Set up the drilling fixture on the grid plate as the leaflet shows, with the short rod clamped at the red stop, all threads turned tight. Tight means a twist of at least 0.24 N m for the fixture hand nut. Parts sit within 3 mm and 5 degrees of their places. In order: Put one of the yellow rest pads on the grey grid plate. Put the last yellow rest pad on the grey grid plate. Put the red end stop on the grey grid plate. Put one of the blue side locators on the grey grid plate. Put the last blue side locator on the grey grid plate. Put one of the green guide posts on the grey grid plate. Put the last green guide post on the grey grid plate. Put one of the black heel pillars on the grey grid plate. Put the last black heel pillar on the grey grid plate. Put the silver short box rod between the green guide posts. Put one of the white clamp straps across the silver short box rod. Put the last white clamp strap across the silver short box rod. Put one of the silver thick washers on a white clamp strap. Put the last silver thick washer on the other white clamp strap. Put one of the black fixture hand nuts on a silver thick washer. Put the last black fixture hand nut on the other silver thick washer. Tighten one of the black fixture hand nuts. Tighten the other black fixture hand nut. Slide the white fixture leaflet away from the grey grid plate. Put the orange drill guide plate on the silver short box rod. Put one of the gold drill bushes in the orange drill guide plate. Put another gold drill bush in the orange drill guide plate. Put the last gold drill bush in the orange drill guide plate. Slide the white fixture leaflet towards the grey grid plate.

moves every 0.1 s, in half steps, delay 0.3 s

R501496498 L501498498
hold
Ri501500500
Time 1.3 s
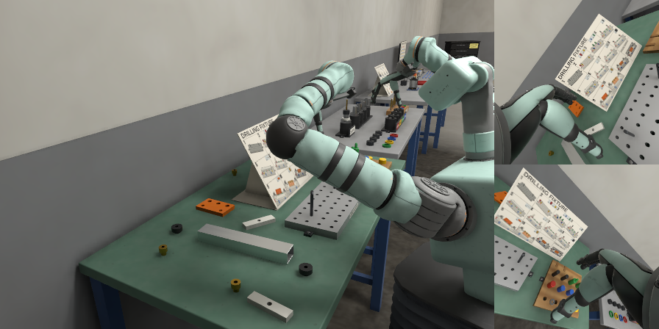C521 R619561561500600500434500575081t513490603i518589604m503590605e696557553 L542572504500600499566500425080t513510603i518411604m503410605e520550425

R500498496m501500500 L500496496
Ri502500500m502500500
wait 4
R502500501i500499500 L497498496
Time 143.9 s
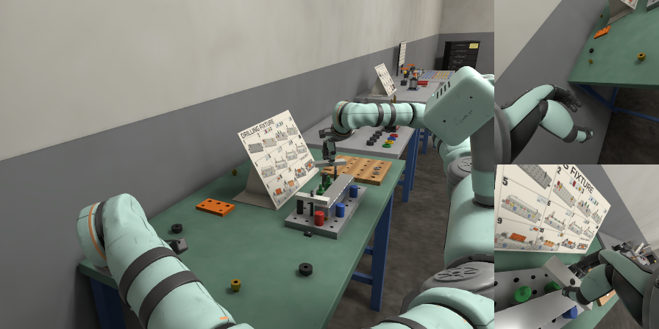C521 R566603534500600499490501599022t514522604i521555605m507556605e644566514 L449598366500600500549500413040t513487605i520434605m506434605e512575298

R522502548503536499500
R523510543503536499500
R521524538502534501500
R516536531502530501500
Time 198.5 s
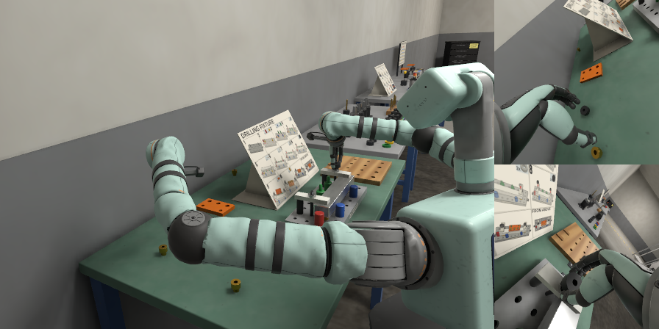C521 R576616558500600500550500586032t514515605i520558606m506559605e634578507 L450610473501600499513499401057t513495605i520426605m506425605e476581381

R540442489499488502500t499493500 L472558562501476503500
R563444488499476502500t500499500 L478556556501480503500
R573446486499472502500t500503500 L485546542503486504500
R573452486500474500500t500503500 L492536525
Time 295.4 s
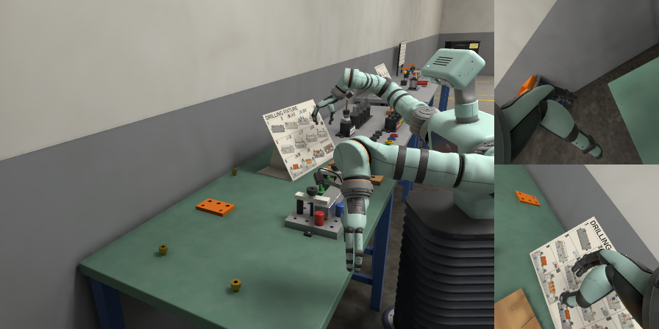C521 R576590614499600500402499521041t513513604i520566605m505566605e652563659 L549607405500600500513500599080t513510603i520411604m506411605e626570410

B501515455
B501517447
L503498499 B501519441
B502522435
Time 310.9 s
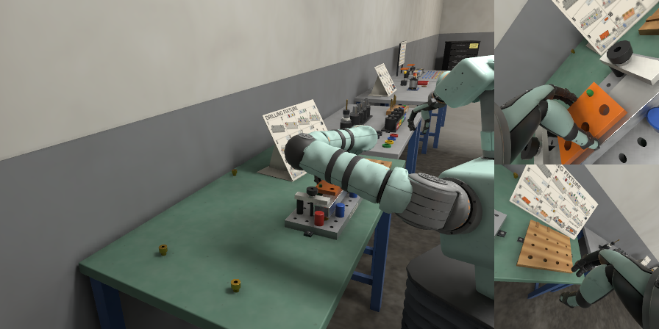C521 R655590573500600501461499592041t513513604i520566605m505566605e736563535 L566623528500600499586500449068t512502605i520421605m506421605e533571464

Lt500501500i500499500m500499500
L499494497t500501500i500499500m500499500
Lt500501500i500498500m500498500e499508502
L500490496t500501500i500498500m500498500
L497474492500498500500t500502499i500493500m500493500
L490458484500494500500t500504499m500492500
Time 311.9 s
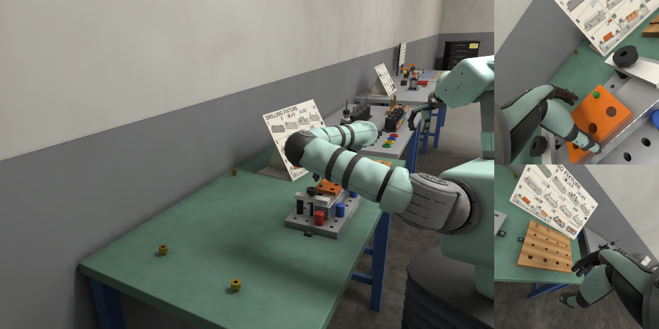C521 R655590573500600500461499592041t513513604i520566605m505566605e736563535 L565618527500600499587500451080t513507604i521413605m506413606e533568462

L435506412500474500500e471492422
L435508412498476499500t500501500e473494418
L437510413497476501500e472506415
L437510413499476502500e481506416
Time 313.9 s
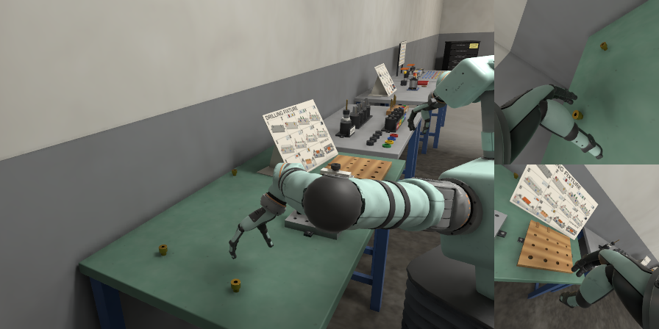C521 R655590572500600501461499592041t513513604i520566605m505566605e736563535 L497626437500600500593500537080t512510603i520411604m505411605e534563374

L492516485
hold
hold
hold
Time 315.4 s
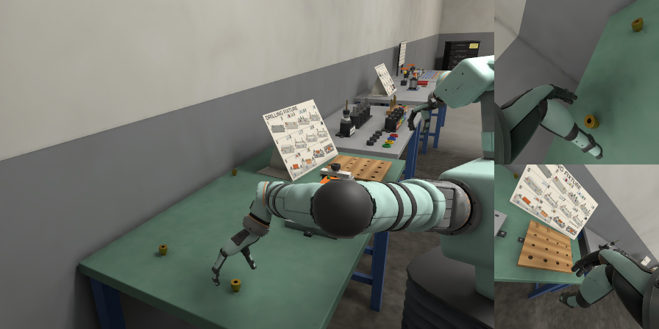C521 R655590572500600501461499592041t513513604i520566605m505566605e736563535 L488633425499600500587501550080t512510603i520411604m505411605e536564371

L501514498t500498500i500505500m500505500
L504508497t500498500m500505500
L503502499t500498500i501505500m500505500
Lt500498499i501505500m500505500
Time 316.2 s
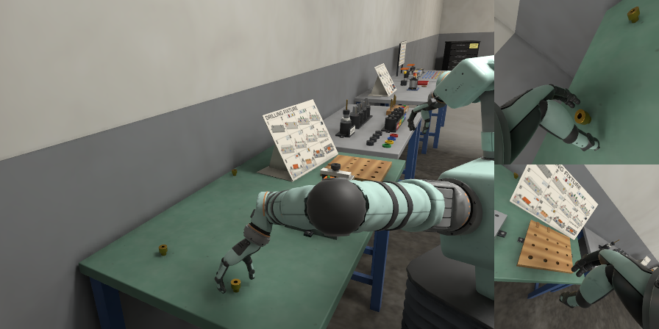C521 R655590572500600501461499592041t513513604i520566605m505566605e736563535 L489640425500600500587500550064t513502605i520427605m505423605e534564373

Lt500496500i500505500m500505500
Lt500496500i500505500m500505500
Lt500496500i500505500m500505500
Lt500496500i500505500m500505500
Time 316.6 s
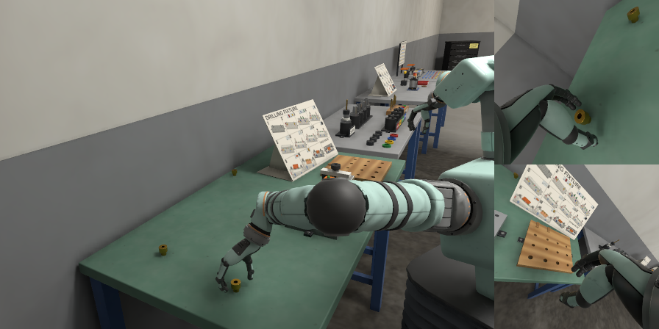C521 R655590572500600501461499592041t513513604i520566605m505566605e736563535 L489640425500600500587500550053t513497605i520433605m505429605e534564373

Lt500496500i500505500m500505500
Lt500496500i500505500m501505500
Lt500495500i500505500m501505500
Lt500495500i500505500m500505500
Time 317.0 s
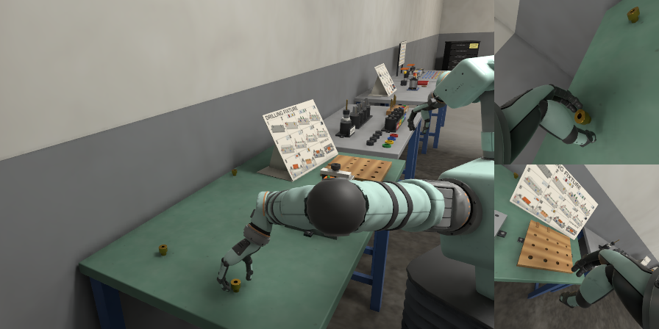C521 R655590572500600501461499592041t513513604i520566605m505566605e736563535 L489640425500600500587500550043t513493605i520439605m505435605e534564373

Lt500495500i500505500m500505500
Lt500495500i500506500m500505500
Lt500494500i500506500m500505500
Lt500494500i500506500m500506500
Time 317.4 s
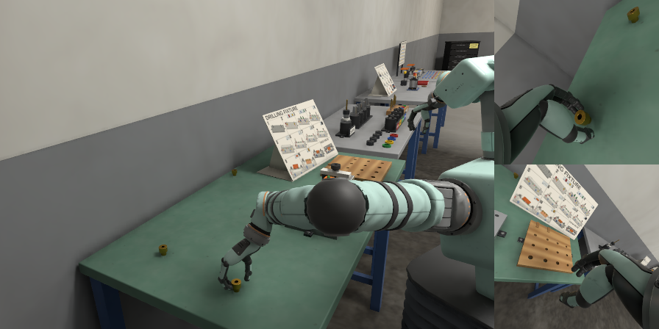C521 R655590572500600501461499592041t513513604i520566605m505566605e736563535 L489640425500600500587500550034t513488605i520444605m506440605e534564373

Lt500494500i500506500m500506500
Lt500499500i500501500m500506500
Lt500495499i499503499m500502499
Lt501490498i498505498m500503498
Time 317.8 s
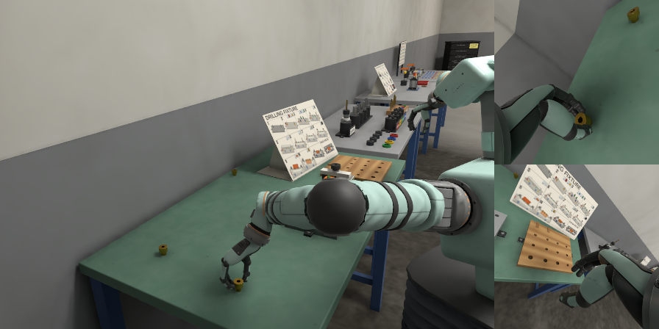C521 R655590572500600501461499592041t513513604i520566605m505566605e736563535 L489640425500600500587500550020t513482605i520450606m505447606e534564373

Lt501485496i498507497m499504497
Lt501485496m499505497
Lt501485496i499508497m499507497
hold
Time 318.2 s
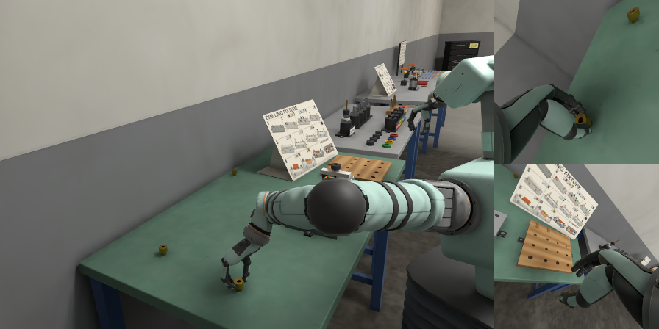C521 R655590572500600501461499592041t513513604i520566605m505566605e736563535 L489640425500600500587500550018t513481605i520452606m506449606e534564373

Lt501486497
hold
hold
L501494498
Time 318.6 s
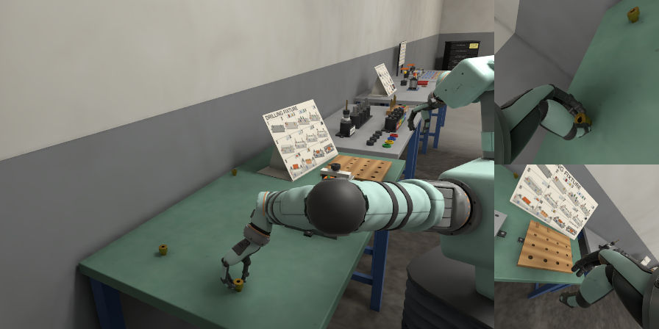C521 R655590572500600501461499592041t513513604i520566605m505566605e736563535 L489640425500600500587500550016t513479604i521452606m505449605e534564373

L503488499
L510472507500504500500
L519456519500508500500
L533454535500514500500
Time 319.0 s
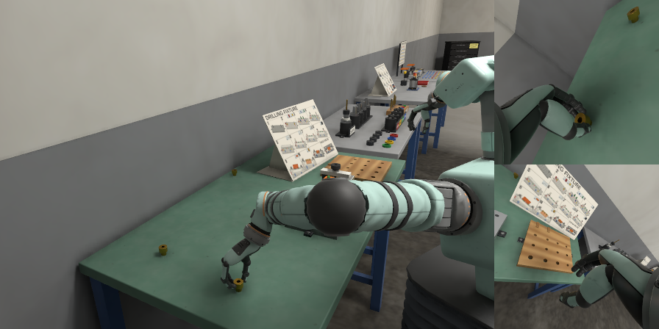C521 R655590572500600501461499592041t513513604i520566605m505566605e736563535 L489640425500600500587500550016t513479605i521453605m505449605e534564373

L548460554500522500500
L558464566500528500500
L561468573500530500500
L563470573500530500500
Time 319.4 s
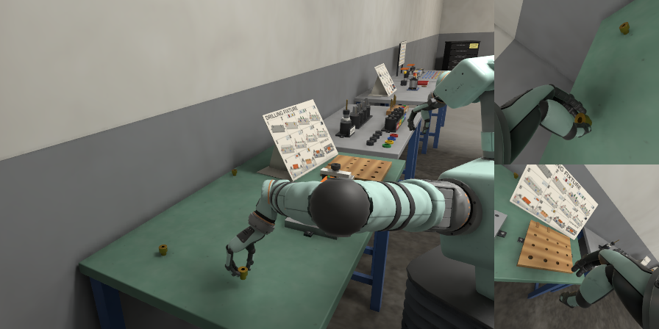C521 R655590572500600501461499592041t513513604i520566605m505566605e736563535 L493632430500600500590500544016t513479605i521453605m505449605e535564372

L563470573500528500500
L563472573501526498500
L565472574501524498500
L565472574501526498500e468498574
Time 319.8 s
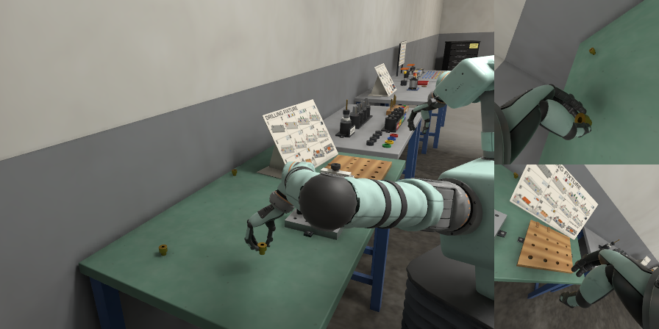C521 R655590572500600501461499592041t513513604i520566605m505566605e736563535 L506625446499600500597501523016t513479605i521453605m505449605e531564378

L563472573501526498500e474494581
L563470573500524500500e477490587
L565472574500524500500e483488593
L565472574503524499500
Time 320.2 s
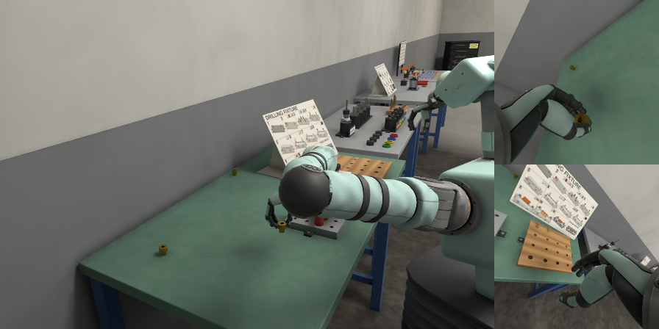C521 R655590572500600501461499592041t513513604i520566605m505566605e736563535 L520620462500600500600500503016t513479605i521453605m505449605e523565392

L563472573501524498500
L564472572501524498500
L564472572501524498500
L563472573503524499500
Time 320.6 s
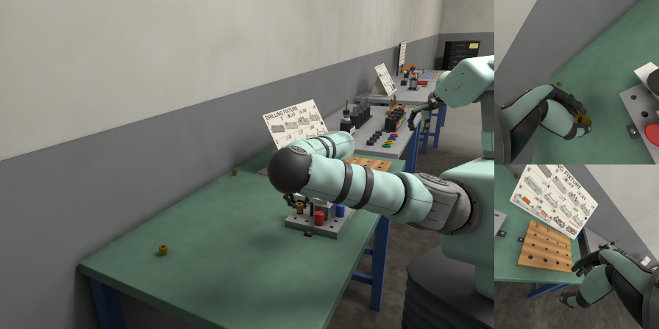C521 R655590573500600501461499592041t513513604i520566605m505566605e736563535 L534614479500600500599500485016t513479605i521453605m505449605e520562412

L565474574503524499500
L563480573500526500500
L562488571500530500500e520516578
L556504565503530499500
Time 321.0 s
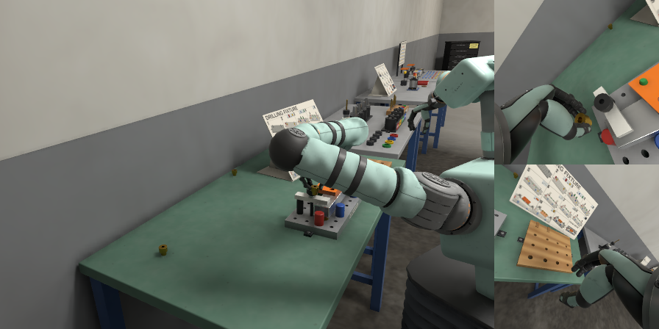C521 R655590573500600501461499592041t513513604i520566605m505566605e736563535 L546609494500600499595500469016t513479605i521453605m505449605e522558431

L547524554504526497500
L528536533503520499500
L511538513503514499500
L502524501
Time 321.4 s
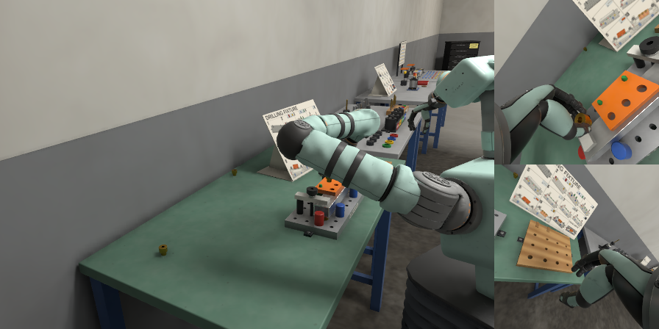C521 R655590573500600501461499592041t513513604i520566605m505566605e736563535 L561607512499600499585500448016t513479605i521453605m505449605e527559449

hold
hold
L499498497
hold
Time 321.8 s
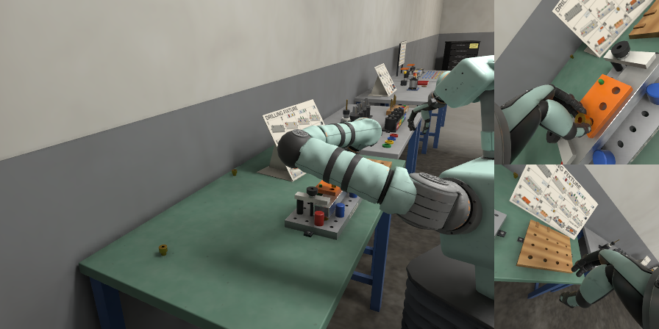C521 R655590573500600501461499592041t513513604i520566605m505566605e736563535 L566614517500600500579500439016t513479605i521453605m505449605e528566454

L495500502501500494500
L491502504501500489500
hold
L499500497
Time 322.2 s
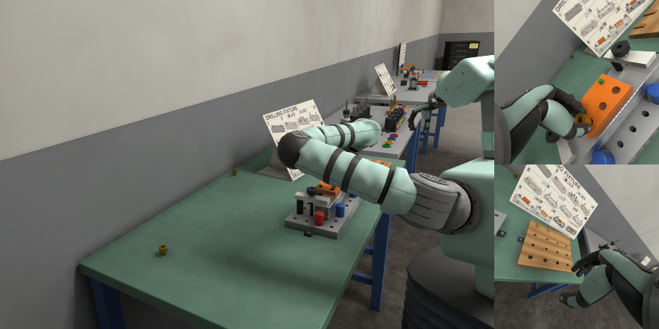C521 R655590573500600501461499592041t513513604i520566605m505566605e736563535 L565614517500600500579500439016t513479605i521453605m505449605e527567454

L501502498501500498500
L501504498
L499504497500500500500t500486496
L500506496
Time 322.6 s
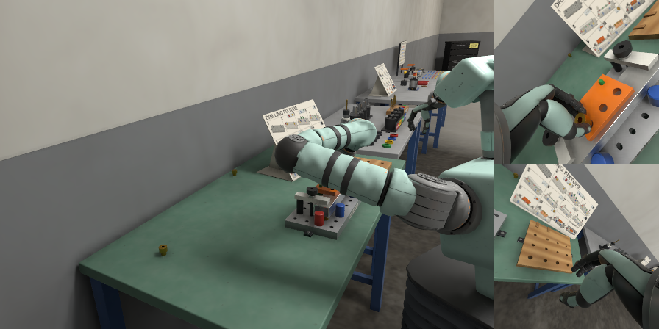C521 R655590573500600501461499592041t513513604i520566605m505566605e736563535 L564615518505600500579496439016t513479605i521453605m505449605e526569452

hold
hold
hold
L501496498
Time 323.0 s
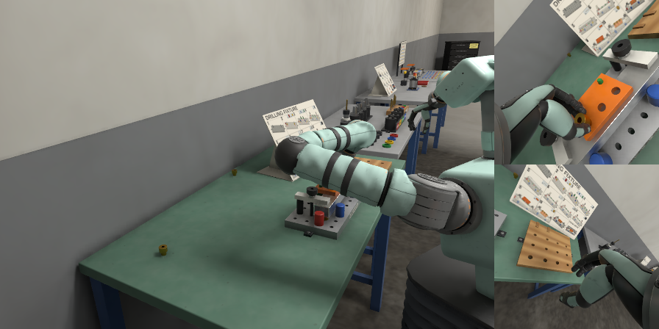C521 R655590573500600501461499592041t513513604i520566605m505566605e736563535 L565616518505600500579496439016t512479605i521453605m505449605e526570452

L501490498
L499486497
L499486497
L500490496
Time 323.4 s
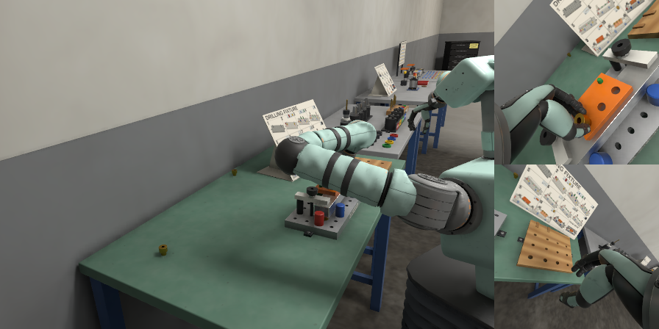C521 R655590573500600501461499592041t513513604i520566605m505566605e736563535 L565616518505600500579496439015t512479604i521454605m505449605e526570452

hold
L501496498
hold
hold
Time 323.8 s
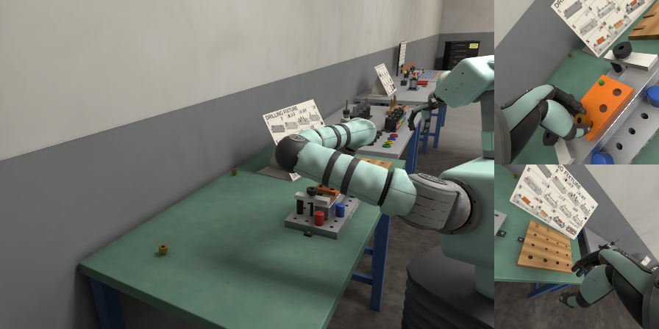C521 R655590573500600501461499592041t513513604i520566605m505566605e736563535 L565615518505600500579496439015t512479604i521454605m505449605e526568452

hold
L498496495t502486497i498507498
hold
hold
hold
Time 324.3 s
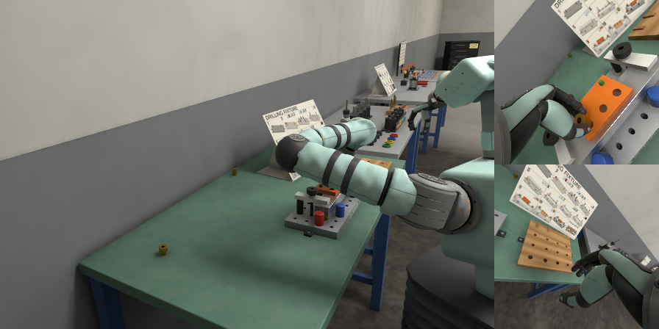C521 R655590573500600501461499592041t513513604i520566605m505566605e736563535 L565615518505600500579496439015t512479604i521454605m505449605e526568452

L501500498495500502500
L503502499491500504500
L503500499494500503500
L501500498497500501500
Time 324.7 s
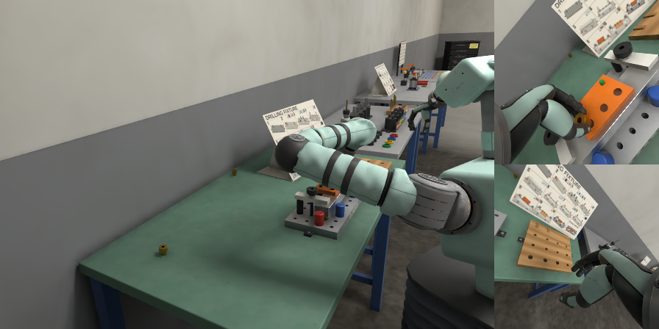C521 R655590573500600501461499592041t513513604i520566605m505566605e736563535 L564615518505600500579496439015t512479605i521453606m505449605e526568452

L499502497e498514504
L499504497
L500506496
L502506496
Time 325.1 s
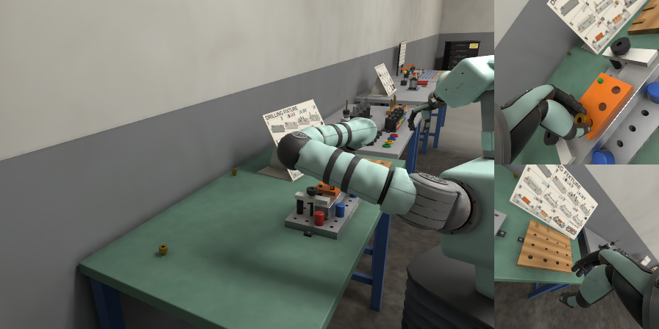C521 R655590573500600501461499592041t513513604i520566605m505566605e736563535 L565615518503600495579494439015t512479605i521453606m505449605e527567454

hold
Lt502486497i497508497m501508497
hold
hold
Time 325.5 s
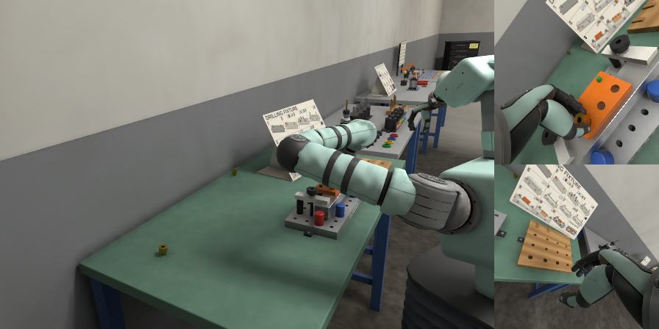C521 R655590573500600501461499592041t513513604i520566605m505566605e736563535 L565617518503600495579495439015t512479605i521453606m505449605e527569454

L499504497
L499508497
L500508496t502485496i499508497m499507497
L500506496
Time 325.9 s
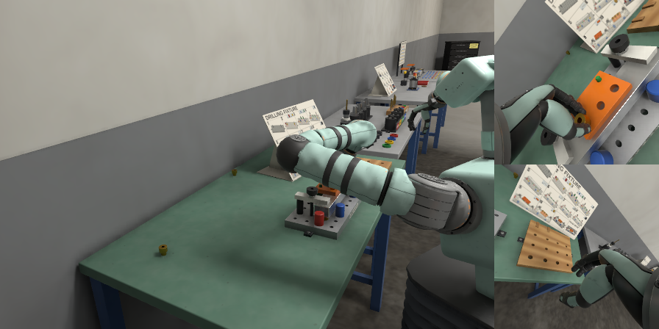C521 R655590573500600500461499592041t513513604i520566605m505566605e736563535 L565617518503600495579494439016t512480605i519453606m506449605e527569454

hold
hold
L499498497t502489498i498506498m500505498
L499496497t500496499i499502499m500502499
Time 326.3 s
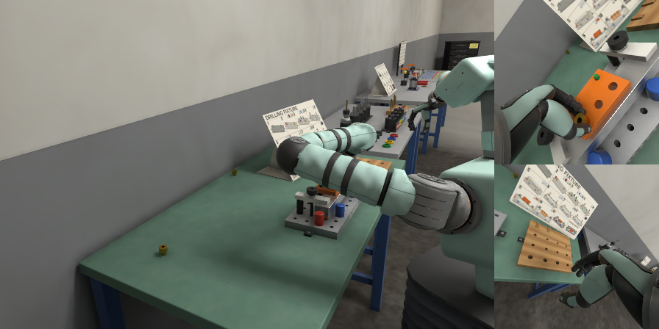C521 R655590573500600501461499592041t513513604i520566605m505566605e736563535 L565619518503600495579495439016t512480605i520453606m506449605e527571455

Lt500501500i500499500m500499500
Lt500501500i500499500m500499500
L500494496t500501500i500498500m500498500
L500488496t500502500i500498500m500498500
L497468496t500505500i500493500m500493500
L489448494t500507500i500486500m500490500
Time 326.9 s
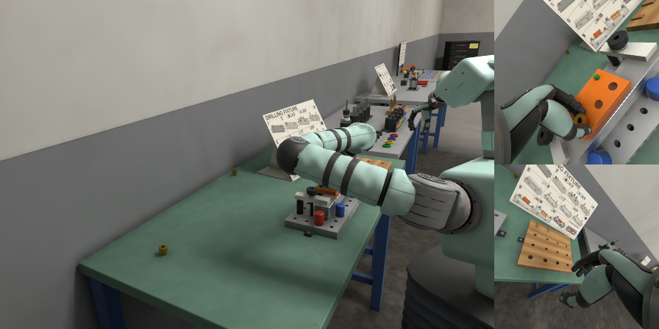C521 R655590573500600501461499592041t513513604i520566605m505566605e736563535 L565619518503600495579494439018t512481605i520452606m506448605e527571455

L465448482t500504500
L437460469t500500499m499496500
L416480463502500501500t500497500e464522427
L404498459
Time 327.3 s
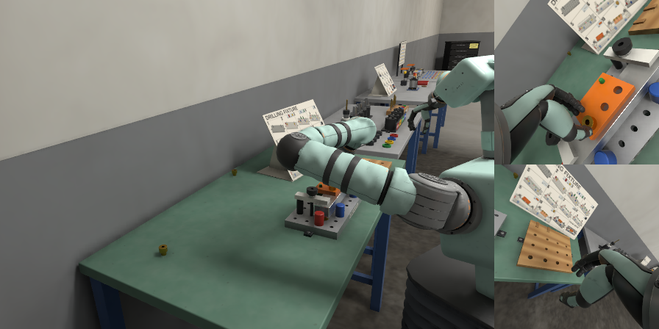C521 R655590573500600501461499592041t513513604i520566605m505566605e736563535 L564613518503600495579494439030t512486605i520445606m506441606e527567453

L401508457501500503500i500500499
L402512458t500499500
L407516458
L405516457
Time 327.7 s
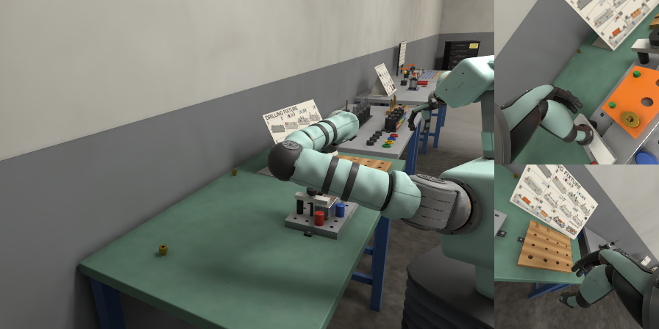C521 R655590572500600500461499592041t513513604i520566605m505566605e736563535 L547609511504600496579495439035t512485605i520437606m505437606e520569437

L404516459502498501500
L404516459
L404516459501500503500
L404516459
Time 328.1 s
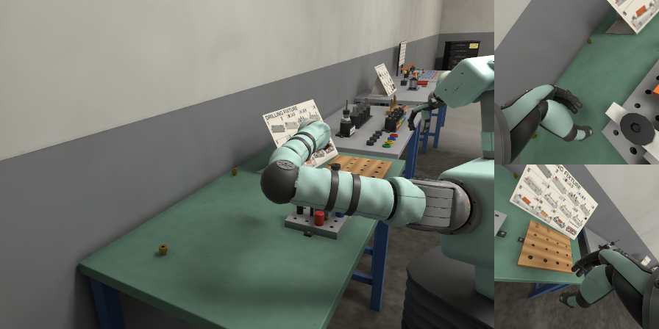C521 R655590572500600501461499592041t513513604i520566605m505566605e736563535 L525612502503600496579496439034t513484605i520437605m505437606e516574418

L406514460502500501500
L406514460
L407516458501500503500
L405516457
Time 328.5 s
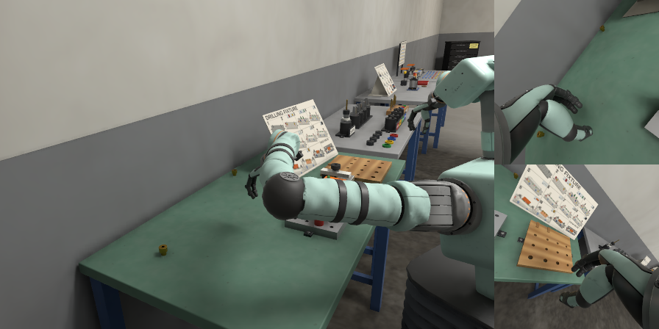C521 R655590572500600501461499592041t513513604i520566605m505566605e736563535 L506616494502600497579496439034t513484605i520437605m505437606e517575405

L404516459
L406516460504500502500
L408516461
L407514458
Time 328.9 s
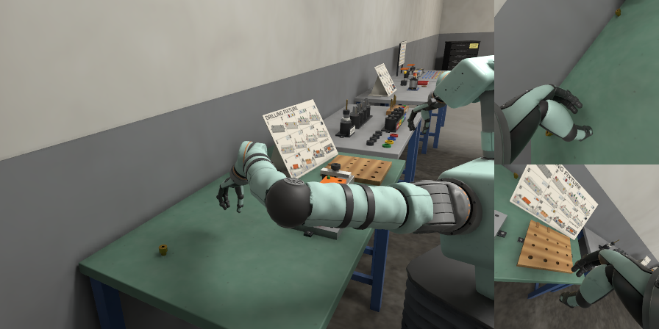C521 R655590572500600501461499592041t513513604i520566605m505566605e736563535 L482621484502600498579497439034t513484605i520437605m505437606e519575398

L406516460501498503500
L408518461
L411520463
L418522466501500503500
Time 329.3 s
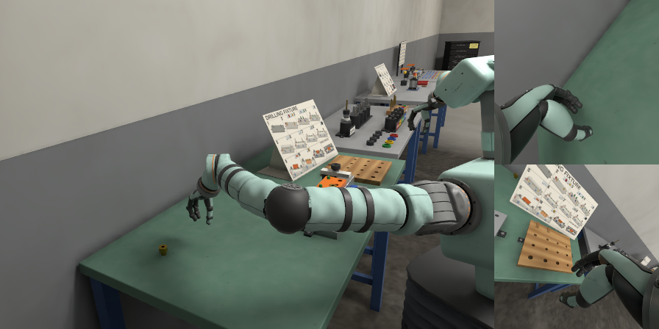C521 R655590572500600501461499592041t513513604i520566605m505566605e736563535 L460625475502600499579498438034t513484605i520437605m505437606e518578399

L440526476
L464524486
L485514494
hold
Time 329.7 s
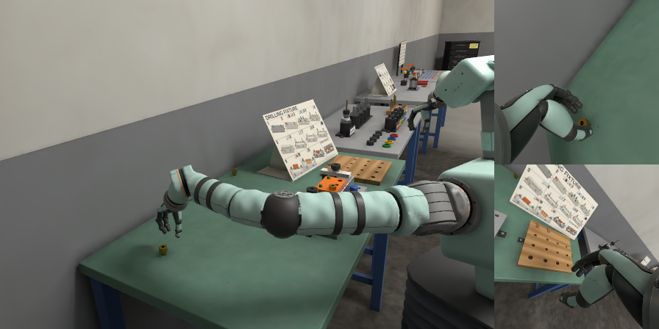C521 R655590572500600501461499592041t513513604i520566605m505566605e736563535 L439630467501600500579499439034t513484605i520437605m505437606e516586408

hold
hold
L503496499
hold
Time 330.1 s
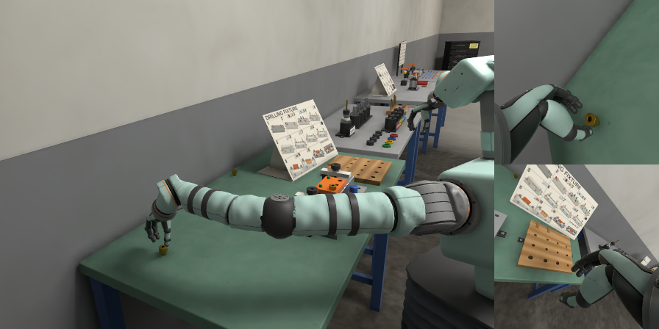C521 R655590572500600501461499592041t513513604i520566605m505566605e736563535 L434634465500600500579500439034t513484605i520437605m505437606e515589413

L506498501t500502500i500499501m500498500
L510500503502500501500
L510504503i500499500
L508510502
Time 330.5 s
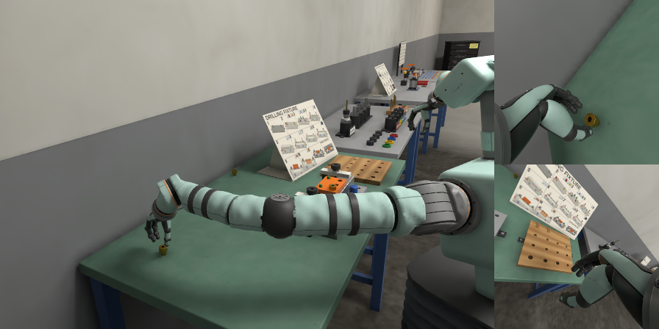C521 R655590572500600501461499592041t513513604i520566605m505566605e736563535 L434634465500600500579500439034t513484605i520437605m505437606e515589413

L504516500
L503518499
L503514499
L503510499
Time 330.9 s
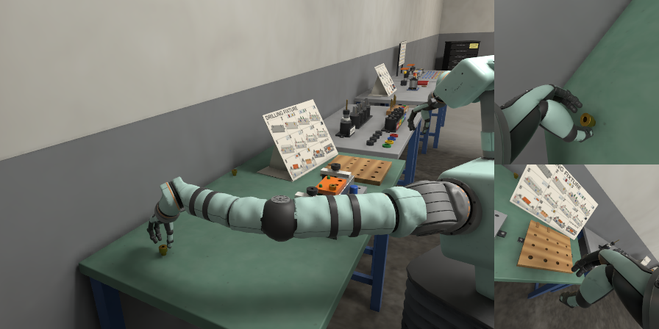C521 R655590572500600501461499592041t513513604i520566605m505566605e736563535 L435636466500600500579500439037t512486605i520436605m505435606e515590411

L504504497
hold
hold
hold
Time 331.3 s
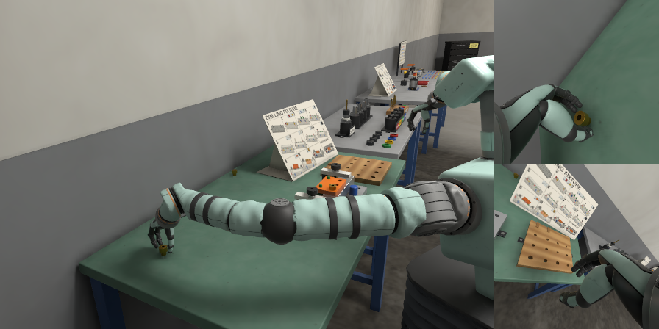C521 R655590572500600501461499592041t513513604i520566605m505566605e736563535 L435640466500600500579500439037t512486605i520436605m505435606e515592412

hold
hold
L504496500
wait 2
Lt500496500i500503500m500503500
Lt500494500i500505500m500506500
Li500505500
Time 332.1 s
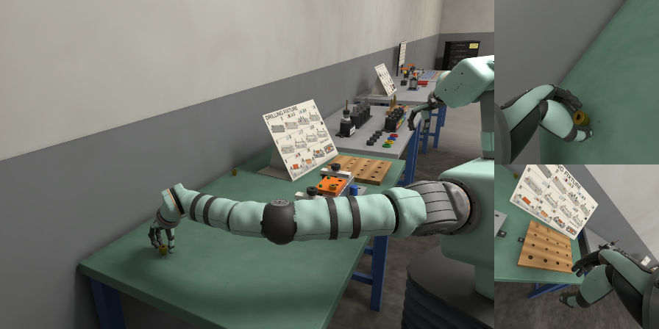C521 R655590572500600501461499592041t513513604i520566605m505566605e736563535 L436640466500600500579500439037t512486605i520436605m505435606e515592411

Lt500495500i500505500m500506500
Lt500495500i500505500m500506500
Lt500495500i500505500m500506500
Lt500495500i500505500m500506500
Lt500500499i500505500m500501499
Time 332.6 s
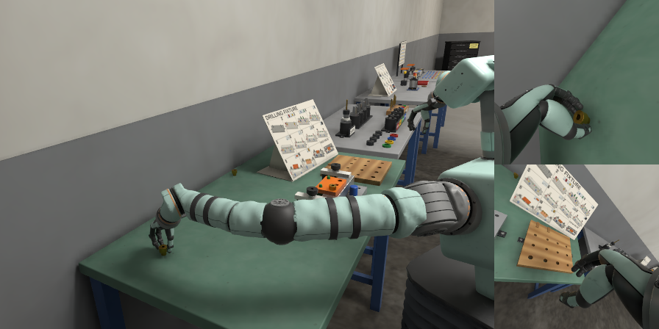C521 R655590572500600501461499592041t513513604i520566605m505566605e736563535 L436640466500600500579500439026t513480605i520441605m505441606e515592411

Li500505500
L503496499i500505500
Lt500496499i499501499m500502499
Lt501491499i499502499m500504499
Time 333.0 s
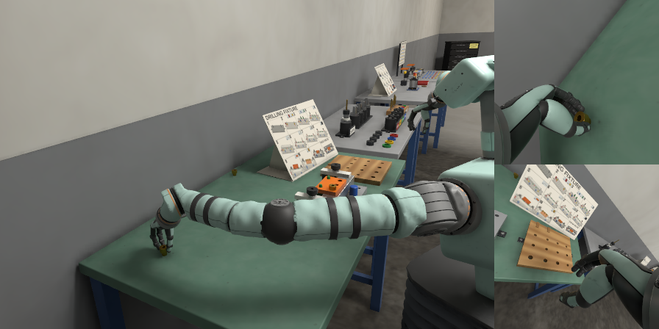C521 R655590572500600501461499592041t513513604i520566605m505566605e736563535 L436640466500600500579500439019t513478605i520447605m505445606e515592411

Lt501489498m500505499
Li499503499
Li499504499
L503492499m500506498
